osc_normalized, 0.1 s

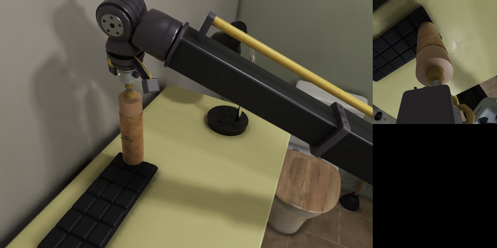R 570 853 1375, 19 -4 -98, 53 -84 14, 0. Camera 42 913 1737, 72 -27 -63, -29 -95 7

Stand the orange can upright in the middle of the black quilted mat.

[-0.114, 0.093, -0.001, 0.004, 0.005, 0.035, 1.00]
